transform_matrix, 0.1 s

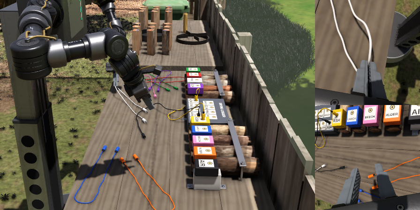R 476 -401 1144, 33 41 -85, 33 -89 -31, 27. L 220 369 901, 2 -49 -87, -100 -3 0, 2. Base. Camera 589 -1634 1701, -6 91 -42, 100 7 0
right matrix: 0.884 0.325 0.335 0.476 0.172 -0.894 0.414 -0.401 0.434 -0.308 -0.847 1.144; gripper: 0.027
left matrix: 0.027 -0.999 0.017 0.220 -0.871 -0.032 -0.490 0.369 0.490 -0.001 -0.871 0.901; gripper: 0.002
base: 0.000 0.000 0.000

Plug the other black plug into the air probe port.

right matrix: 0.884 0.325 0.335 0.477 0.172 -0.894 0.414 -0.402 0.434 -0.308 -0.847 1.144
left matrix: 0.028 -0.999 0.015 0.217 -0.940 -0.032 -0.339 0.404 0.340 -0.004 -0.941 0.882; gripper: 0.000
